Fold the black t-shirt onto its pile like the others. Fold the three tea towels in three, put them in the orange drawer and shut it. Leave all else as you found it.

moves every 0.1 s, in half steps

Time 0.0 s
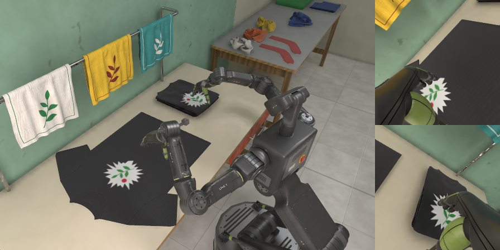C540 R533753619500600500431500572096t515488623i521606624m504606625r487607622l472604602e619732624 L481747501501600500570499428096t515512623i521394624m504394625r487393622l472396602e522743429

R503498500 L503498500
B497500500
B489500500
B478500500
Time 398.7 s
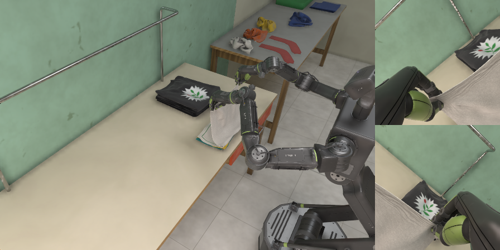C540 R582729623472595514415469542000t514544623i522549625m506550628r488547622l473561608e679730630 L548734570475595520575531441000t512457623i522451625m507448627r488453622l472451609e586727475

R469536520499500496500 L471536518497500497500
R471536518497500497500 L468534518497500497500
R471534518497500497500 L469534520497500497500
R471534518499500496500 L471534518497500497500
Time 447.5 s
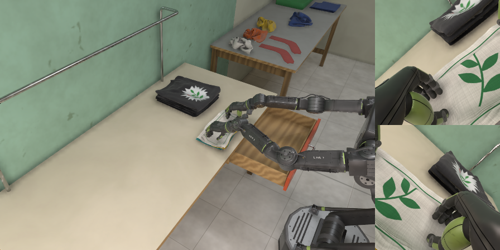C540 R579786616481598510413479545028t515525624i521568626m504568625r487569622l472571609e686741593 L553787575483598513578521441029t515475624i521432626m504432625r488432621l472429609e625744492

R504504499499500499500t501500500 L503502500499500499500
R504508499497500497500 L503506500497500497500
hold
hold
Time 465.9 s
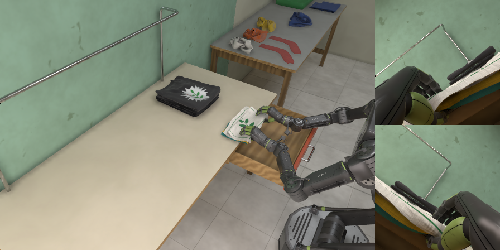C540 R622787623425554538452416525027t515524625i521564626m504566626r487568622l472569609e745775615 L596787582433555551543584467027t515476625i521435626m504434625r488434622l472432609e637772473

R504490496t500506500i500493500m500494500r500495500l500495500 L506490497t500494500i500506500m500505500r500506500l500505500e497496500
R504492496t500506500i500493500m500494500r500495500l500495500 L506490497t500494500i500506500m500505500r500506500l500505500
R506494497t500506500i500493500m500494500r500495500l500495500 L504492496t500494500i500506500m500505500r500506500l500505500
R506496497t499506499i500492499m500494499r500495500l500495500 L504496496t500494500i500506500m500505500r500506500l501505500
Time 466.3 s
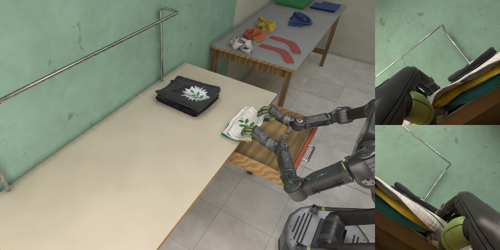C540 R623785623425554538452416525013t516530625i521556626m504559626r487561622l472563609e745775616 L597786582433555551543584467014t515470625i521442626m504440625r488441622l472439609e637771472

R504496496t499506500i500492499m500494500r500494500l500495500 Lt500494499i500507499m500505500r500506500l501505500
Rt500506500i500492498m500495500r500494500l500495500 L503498497t500494499i500507499m500505500r500506500l500505500
R503498497t500506500m500495500r500494500l501495500 L503498497t500494500i500507499m500505500r500506499l500505500
Rt500505499m500494499r500494500l501494500 L503498497t500496500i500507499m500505500r500506499l500505500
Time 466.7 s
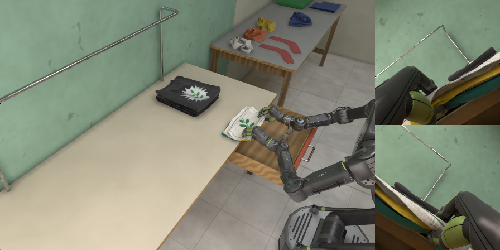C540 R623785622425554538452416525006t515532626i522552626m504553626r487554622l472556609e746775616 L597786581433555551543584467007t515467625i521446626m504445626r487448622l472445609e637771472

R503498497t500504499i499497499m500494499r500494500l500495500 Lt500498499i500507498m500506500l500505500
Rt500512497i499494498m500497499r500494500l500494500 Li500503499m500506500l500505500
Rt502527490i498487494m500494496 Lt500492498i499504499m500501499
Rt504540482i498479490m501491494 Lt501481495i499508497m501502497
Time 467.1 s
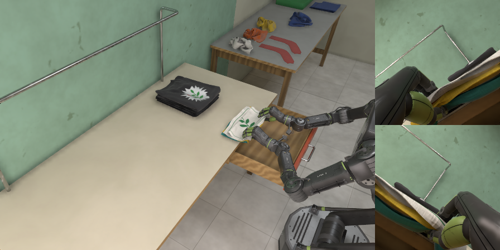C540 R624785622425554538452416525004t516533626i521552626m504551626r487548623l472550610e746775616 L598786581433555551543584467006t516470625i521448626m504450626r487452622l472451609e637771472

Rt505543478i498476488m501489493 Lt502469490i498515494m501505496r500501500
Rm501489494 Lt504459481i498523490m501510495
Ri498475488 Lt505458479i498524489m501511495
Li499525488m501511494
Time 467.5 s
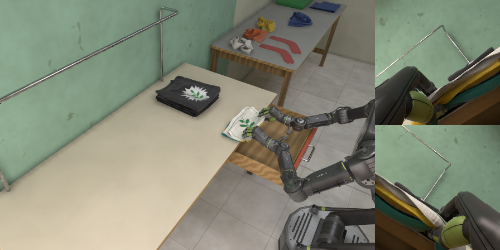C540 R624785622425554538452416525003t516534625i521553626m503551626r487549623l472549609e746775616 L598786581433555551543584467004t515466625i520447626m504448626r487451622l472451609e637771472

Lt505458478i498525488m500511493
hold
Lm501512494
Li497525488
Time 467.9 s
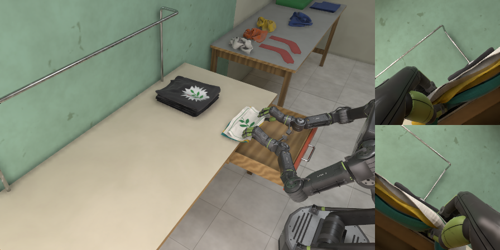C540 R624785622425554538452416525003t516534625i521553626m503551626r487549623l472549609e746775616 L598786581433555551543584467003t516466625i522447626m502448625r487451622l472451609e637771472

hold
hold
hold
R500486500499500499500 L501486499499500499500
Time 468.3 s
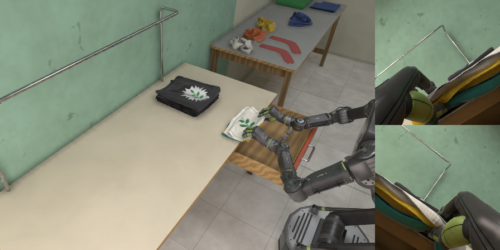C540 R624785622425554538452416525003t516534625i521553626m503551626r487549623l472549609e746775616 L598786581433555551543584467003t517466625i521447626m508448626r487451622l472451609e637771472

R499476501499500496500 L500476500497500497500
R497468500499500496500 L497470500497500497500
R497466500497500494500 L497466500497500497500
R497462500496500493500 L497462500497500494500
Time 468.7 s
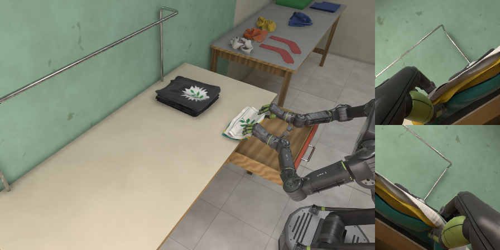C540 R623780622427557538449418526003t516534625i521553626m503551626r487549623l472549609e745772619 L597781582435557550545582465003t517466625i521447626m508448626r487451622l472451609e635769472

R499460501496500493500e489472524 L497460500496500493500
R500460500496500493500e489470524 L500460500493500493500e480474505
R501460499496500493500e489472521 L501458499493500493500e481472506
R503458497496500493500 L503458497495500494500e484476504
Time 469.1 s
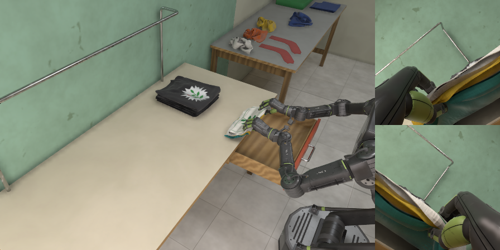C540 R623772623430562536445422529003t516534625i522553626m503551626r487549623l472549609e743766623 L597772582438563547550578462003t517466625i521447626m508448626r487451622l472451609e631764472

R504458496496500493500 L504458496496500493500e486478505
R506458495498500491500 L506458495496500493500
R506462495498500491500 L506462495495500494500
R504476496497500494500 L504476496496500496500
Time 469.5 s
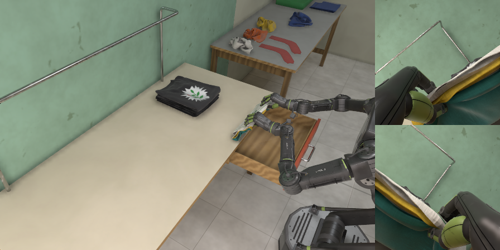C540 R624763622435567534440426531003t516534625i522552626m503551626r487549623l472549609e741760627 L598764581441567545553574459003t517466625i521447626m508448626r487451622l472451609e628760473

hold
hold
hold
hold
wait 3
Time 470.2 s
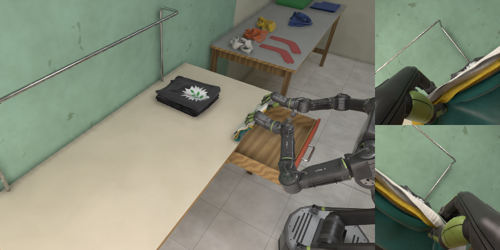C540 R624763622435568534439427531003t516534625i522552626m503551626r487549623l472549609e741760627 L598763581442568544554573459003t517466625i521447626m508448626r487451622l472451609e628759473

hold
R510484496 L510486493
R522474491 L522474491
R532474487 L532474487
